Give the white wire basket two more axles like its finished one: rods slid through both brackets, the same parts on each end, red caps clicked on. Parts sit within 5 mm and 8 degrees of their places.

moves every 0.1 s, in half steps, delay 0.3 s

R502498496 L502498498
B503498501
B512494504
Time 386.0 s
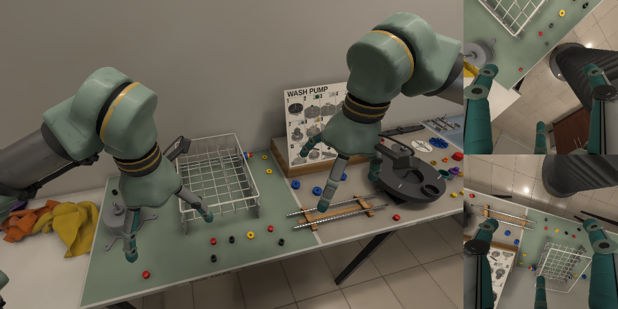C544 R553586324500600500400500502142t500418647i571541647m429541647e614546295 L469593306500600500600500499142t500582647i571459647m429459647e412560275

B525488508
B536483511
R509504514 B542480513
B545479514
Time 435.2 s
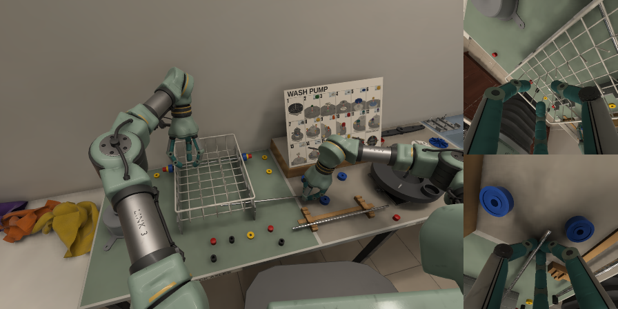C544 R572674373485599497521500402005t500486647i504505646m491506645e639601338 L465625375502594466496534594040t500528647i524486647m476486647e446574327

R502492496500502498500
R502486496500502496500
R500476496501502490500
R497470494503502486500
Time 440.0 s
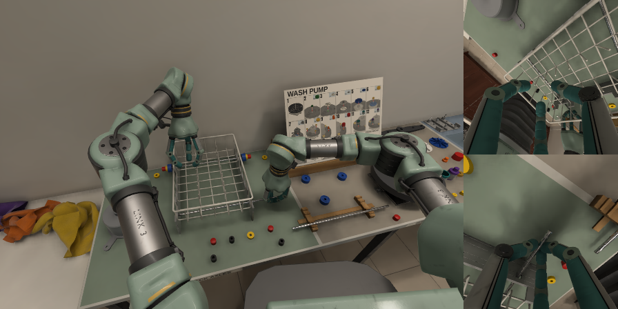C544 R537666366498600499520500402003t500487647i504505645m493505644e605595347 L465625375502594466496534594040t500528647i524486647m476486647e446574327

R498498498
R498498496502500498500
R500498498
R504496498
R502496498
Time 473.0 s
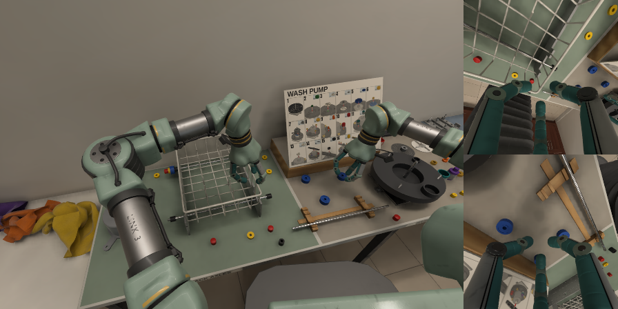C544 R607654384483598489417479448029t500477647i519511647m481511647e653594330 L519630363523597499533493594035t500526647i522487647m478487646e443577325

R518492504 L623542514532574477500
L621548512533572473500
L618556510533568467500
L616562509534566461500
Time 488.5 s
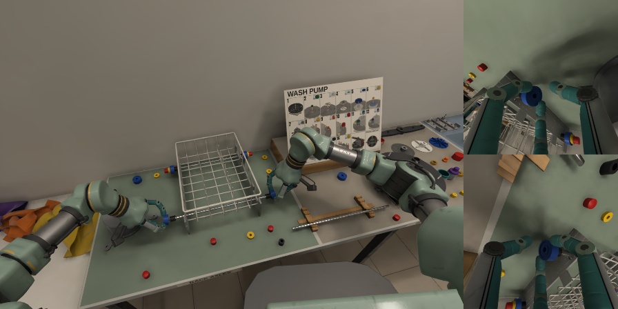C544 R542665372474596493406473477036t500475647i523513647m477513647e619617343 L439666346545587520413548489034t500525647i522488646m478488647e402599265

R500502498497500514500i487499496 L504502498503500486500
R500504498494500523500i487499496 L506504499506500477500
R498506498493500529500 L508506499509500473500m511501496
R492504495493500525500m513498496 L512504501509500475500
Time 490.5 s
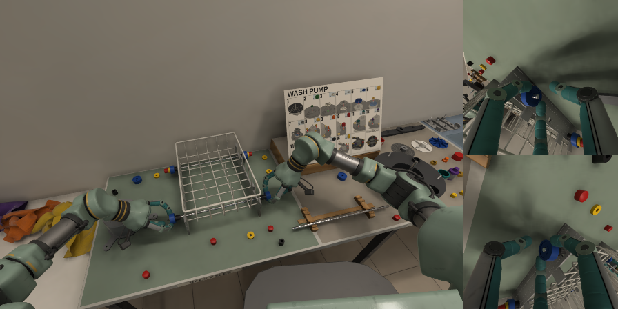C544 R537666370458590489412457478035t500475647i523513647m478513647e621624340 L444668347559577524422562492034t500525647i522487647m478488646e402601265

R502498498500500498500i484498494m515498495
R500498498
R498498498i484498494
R496498496
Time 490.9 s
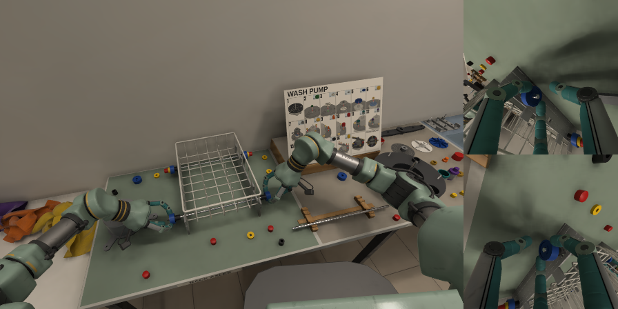C544 R537666370458590489412457478035t500475647i523513647m478513647e621624340 L444668347559577524422562492034t500525647i522488646m478488646e402601265

R496498496
Ri483498494m516497494 Li488502497
hold
hold
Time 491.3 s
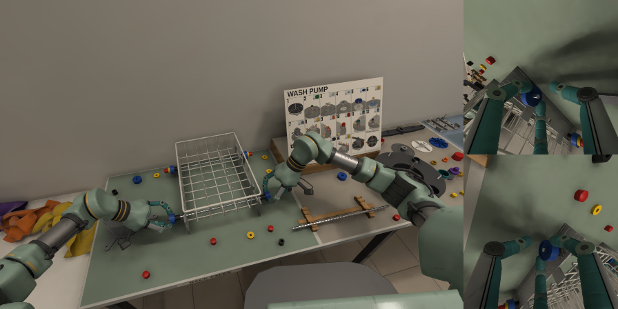C544 R537666370459591489412458478035t500475647i522513647m477513647e620624340 L444667347559577524422562492034t500525647i522488646m478488646e402601265

Rm517498494
hold
Ri483497494
Rt500496500i487500495m513500495 Lt500504500i492499497m507498498
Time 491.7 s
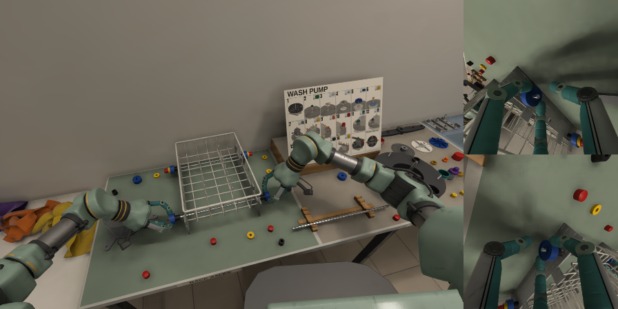C544 R536666370459591489412458478035t500475647i522513647m477512647e620624340 L444667347559577524422562492034t500525647i522488647m478488646e402601265

R500498498t500493499i490502495m510502495 Lt500508500i496497497m503495498
Rt500494500i491503496m509503496 Li497497497m502495498
R506494499t500496500i492502496m508502496 L498494498i498497497m501496498
R514490501502498500500i493501497m507501497 L492490495t500501500i499498498m501498499
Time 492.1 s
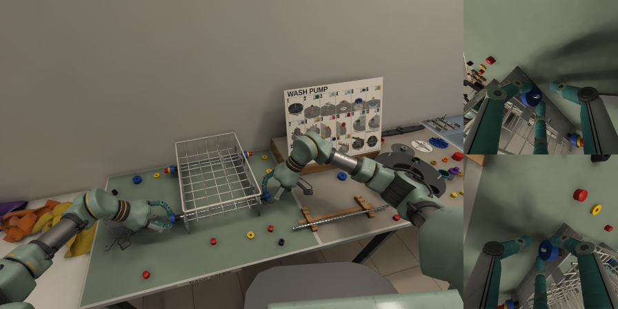C544 R536666370459591489412458478037t500473647i522513647m477513647e620624340 L444667347559577524422562492036t500527647i522487647m478487647e402601265

R522476502502492498500i494501497m506501497 L485478492498500504500i500498499m500498499
R524460502503482494500i495500498m505500498 L483462490495502508500i502499500m499499500
R518438500503464486500i497500499m504500499 L497436490490506517500i505500502m496501501
R508418497506448479500i502500501m498500501 L513412493485510525500i506501503m495502502
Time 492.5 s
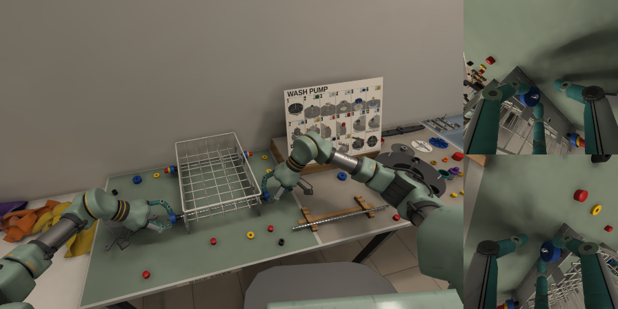C544 R537666370459591489412458477043t500468647i522516645m477516645e620624340 L443667347559577524422562492043t500533647i522484644m477482645e402601265

R497398494511430473500i508500503m493500503 L533386495481514534500
R487386489515418469500i508500503m492500503 L544372498478518542500
R482386480521406468500i506500502m494500502 L556372502479520546500e525454593
R479394472529400471500e417364508 L567382511483524549500e533444612
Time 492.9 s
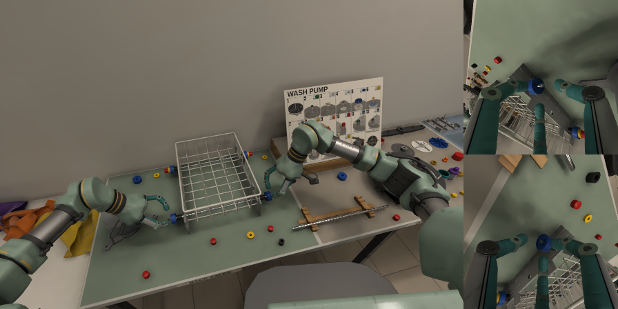C544 R539657370469594485415465460040t500467647i520516644m480516644e619615343 L442658345553583518417555491048t500533647i527484646m473483646e402599265

R476412459537392475500m498500500 L584396524489530549500
R475430449542386482500i501500500 L599412540495538550500
R474450441545382490500 L613426555503546549500
R472466435546382499500 L624442567509550547500
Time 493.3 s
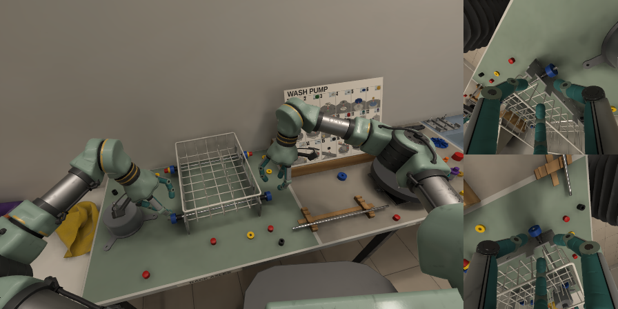C544 R537642369489598485436482425048t500467647i527516647m473516647e607592347 L449641346535593505407536495049t500533647i528484647m472483647e404593276

R473484429545382509500 L629458573514552544500
R473496425545384516500 L633470579518552540500
R473508427542384524500 L633482581523552536500
R475520429541386530500 L632490585527552531500
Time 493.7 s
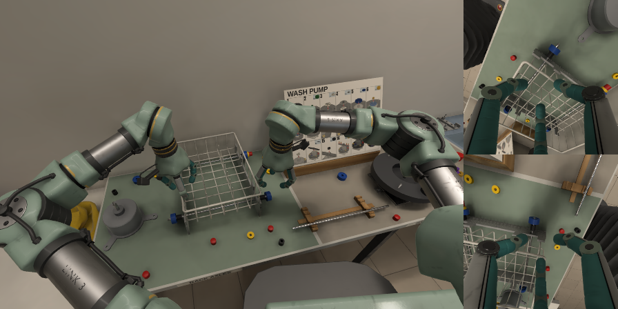C544 R532633360499600509500509400049t500467647i528516647m472516647e603579346 L466629355507600500402507520049t500533647i528484647m472483647e415582298

R476534433540390538500e582590500 L630496587529552527500
R478550438538396544500 L628502589530552523500
R481570444537402550500 L628506589532552521500
R483586452535410554500 L626512589532552519500
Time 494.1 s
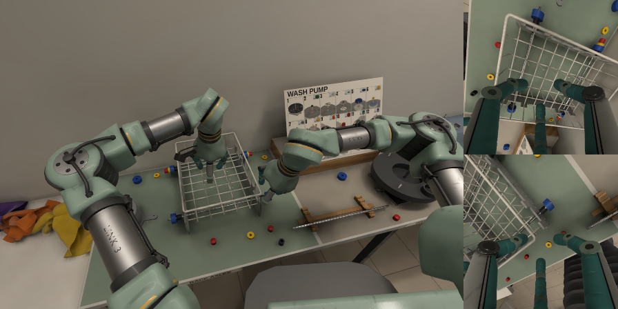C544 R527635350476594525554534423049t500467647i528516647m472516647e610580345 L486626368489599512413485546049t500533647i528484647m472483647e434573317

R486600460530420557500 L624516591533552515500
R487608467526428559500 L619522592533554515500
R488604475519438556500 L615530594533554513500
R488596481513450548500e556596445 L609538595533554513500
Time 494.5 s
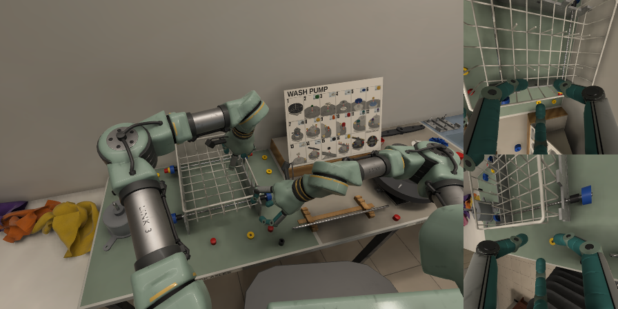C544 R523645342441578519571562467049t500467647i528516647m472516647e624600344 L505627384484593532431466564049t500533647i528484647m472483647e451571329

R485578488510466537500e525558466 L599550596531554511500
R482562494506480525500e504536484 L587562597529554511500
R484538496e495522493 L567576591525552513500
R488520495501496506500 L550588585521548516500
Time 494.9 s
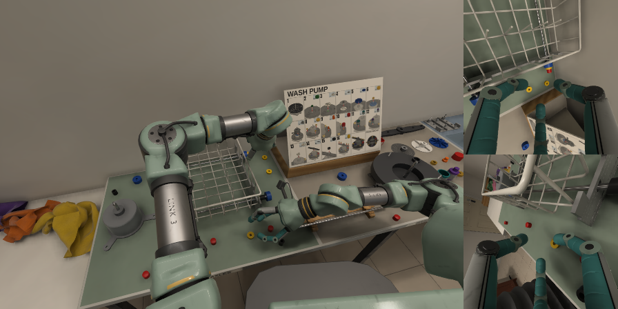C544 R520661337418557502557582496049t500467647i528516647m472516647e638624334 L524632399489585551454450574049t500533647i528484647m472483647e466576336

R494504495502498502500 L532600580518546518500
L523608577516546520500
L515606568516540518500
L510596559515534516500
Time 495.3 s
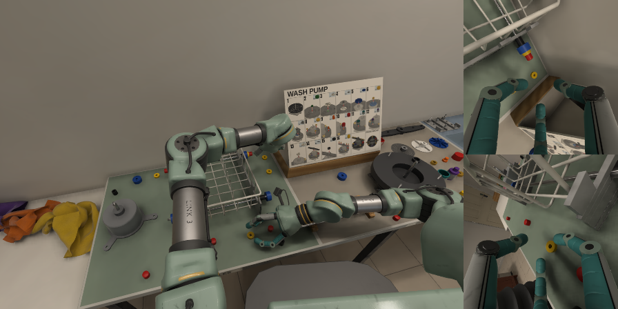C544 R518667337413550498550587501049t500467647i528516647m472516647e639629331 L535644414499578563480438576049t500533647i528484647m472483647e475587340

L504582545511524511500
L501566532
L498542518504508502500
hold
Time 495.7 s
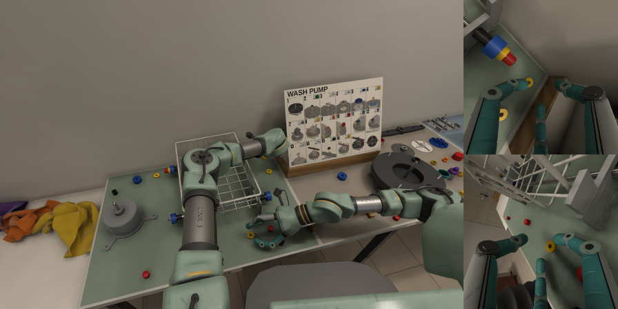C544 R518667337413550497550587502049t500467647i528516647m472516647e639629331 L539660425506573568502432573049t500533647i528484647m472483647e481600341

hold
hold
hold
hold
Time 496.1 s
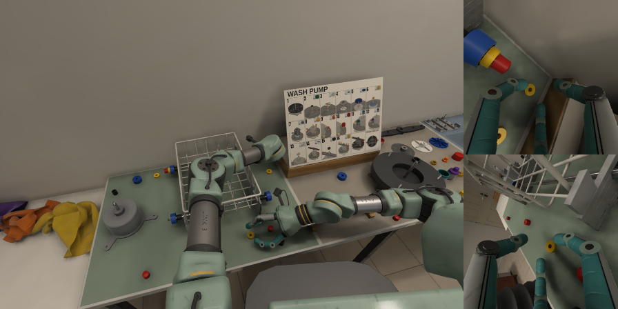C544 R518667337413550497550587502049t500467647i528516647m472516647e639629331 L539667429508572569507430571049t500533647i528484647m472483647e484607340

hold
R496498496 L496498498
R494498495 L494498495
hold
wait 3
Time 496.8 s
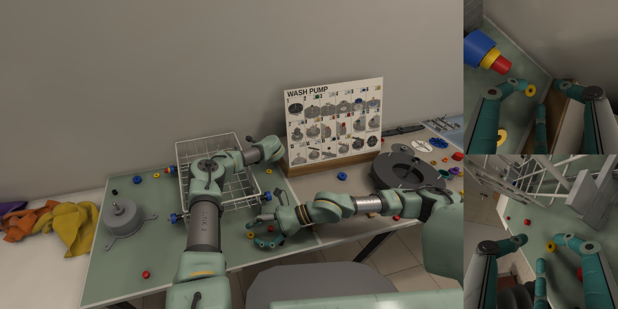C544 R518667337413550497550587502049t500467647i528516647m472516647e638629331 L539667429508572569507430571049t500533647i528484647m472483647e484607340

R492508495t500504500i496498500m504498500 L500508502500500502500t500495500i496502500m504503500
R489518493t500503499i496498499m504498499 L501518506t500496499i495503499m504503499
R483524492t500506499i492495498m507496498 L501526508t500497500i497502500m503502500
R484524494t500501500i498499500m501499500 L501526508t500497499i496502499m503502499
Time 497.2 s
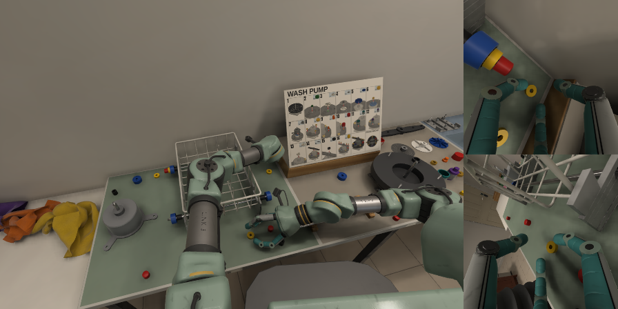C544 R518667337413550497550587502049t500468647i528516647m472516647e638629331 L538667429508572569507430571049t500533647i528484647m472483647e484607340

R486514495t500504499i496497499m504497499 Lt500494499i493504498m507504498
Rt500499501i502501501m498501501 L500508500t500500501i501500500m500500501
Lt500502501m498499501
L498498498i504498501
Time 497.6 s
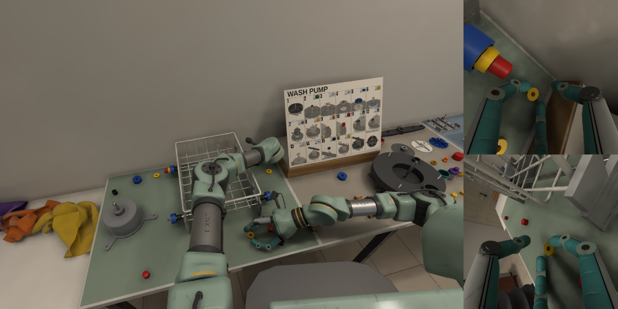C544 R516671336413550497550587502038t500472646i522513646m477513646e636632331 L538671431507572569508431572038t500527646i523487646m477486646e486610340

hold
hold
R500502498t500505500i497498500m503499501 L498500496t500495500i497501500m503502500
R500504498t500506500i496498500m504498501 L498502496t500494500i496502500m504502500
Rt500506500i496498500m504498500 Lt500494500i496502500m504502500
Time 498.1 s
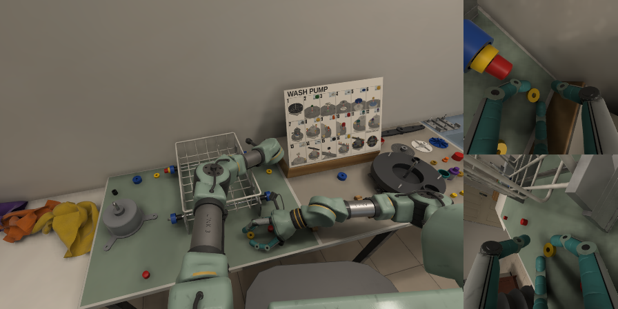C544 R515672336413550497550587502039t500471647i523514646m476513646e635633331 L539672431507572569508430571039t500528647i524487646m477487646e487611340

Rt500506500i496498500m505498500 L498500498t500494500i496502500m504502500
Ri496498500m505499500 Li496501500m504502500
Rt500504498i496498498m505498498 L500496498t500499499i498500500m501500500
Rt500504498i493497497m508497497 L500486496t500496498i496502498m504502498
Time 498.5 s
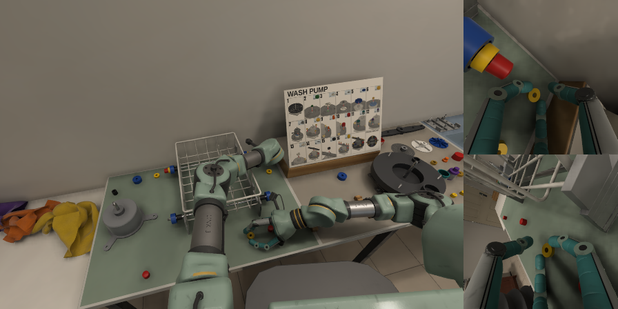C544 R515672336413550497550587502029t500478647i520511646m480511647e635633331 L539672431507572569508430571029t500522647i520489646m480489646e487611340

R498496496t500500501i498500500m502500500 L499470490500498500500t500495498i494503497m507503497
R500482496500500498500t500499501i498500501m502501500 L494446477496490498500
R505466494498502496500i497501501m503501500 L490422463492478495500i494502498
R513448495495510487500i496500500 L486400442489464491500e481418508
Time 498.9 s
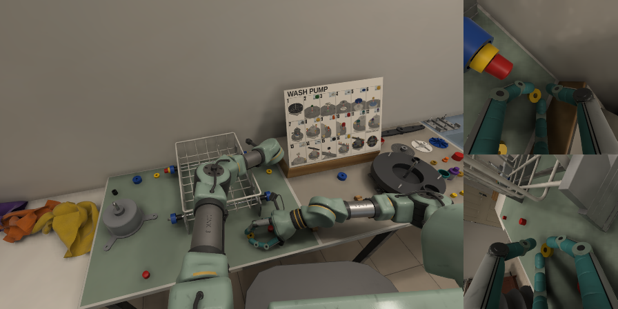C544 R515673336413550497550587502021t500483645i518509646m482508646e635633331 L539672431507572569508431572022t500517646i518491646m483491646e488611340

R521436494492522475500m504500499 L481386426485452488500e483402506
R529428493486536460500i496499499 L476382415483444486500
R533420495481546452500i495499498 L471382411483440484500
R536424498475554447500m505499498 L459390409482438480500
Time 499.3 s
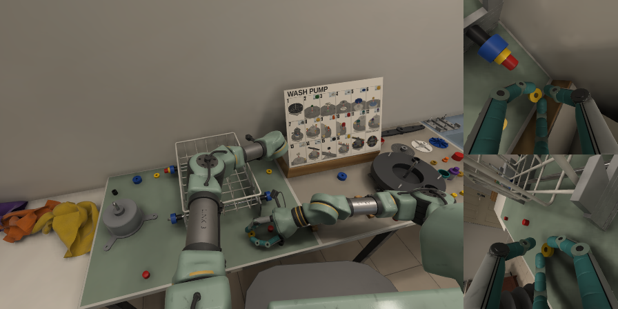C544 R517668336415553499553585499024t500482646i518510648m482510647e636632331 L537661425501574567497433574018t500514645i518492645m483492645e484603341

R538432502473558447500 L443400408478436478500
R539440510471566451500i495499498m506499498e441384548 L425412408476438474500
R542450518470572455500 L409424409475440469500
R543458528470580463500m507499498 L394436409475444465500
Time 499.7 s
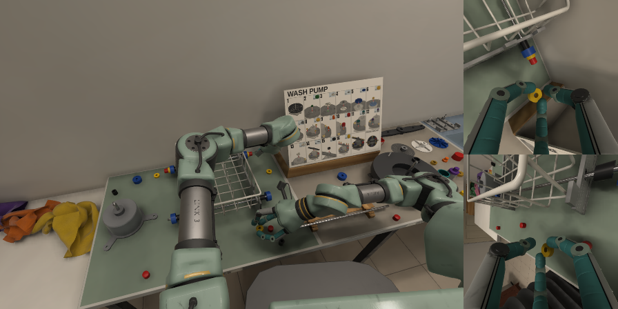C544 R521659336429570509567571480023t500482646i517510647m482510647e633621337 L533645414490579560472440575018t500514645i518492645m483492645e480587341

R543466536471586467500i494499498 L382446410475446463500
R542474542475590473500 L374458413478450462500
R541482548476592478500m507499498 L370466415480454460500
R541488552478594482500 L365474418482456458500
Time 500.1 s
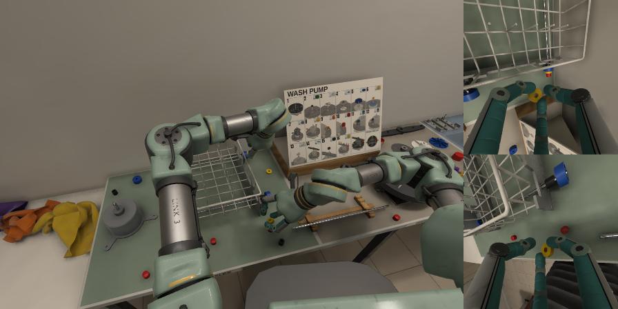C544 R529651339453587518568548445023t500482646i517510647m482510647e624604343 L520633400485588545440456567018t500514645i518492645m483492645e468578337

R541492556479594484500i493499497m508499497 L361480418484460458500
R541496556479596486500 L361486420486462456500
R540498558481596490500 L359492420490464457500
R538500560479596492500 L361500420494464455500
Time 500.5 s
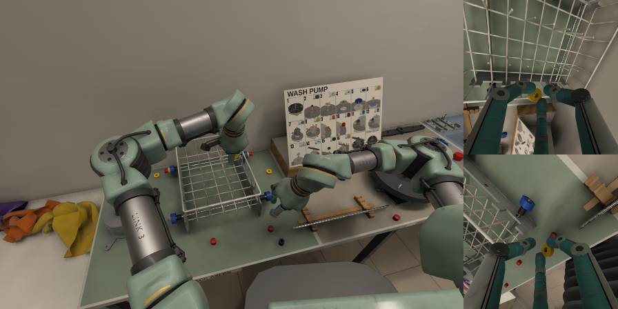C544 R537648348478595522533529410023t500482646i517510647m482509647e619597345 L498628385497595532416481550018t500514645i518492645m483492645e446578327

R536502560476596496500m509500496 L361506420496466455500
R534508560474596499500i493499497 L363516418501468454500
R532512557474596503500 L365526418505470454500
R527516555471596509500i492498497 L371542419508472457500
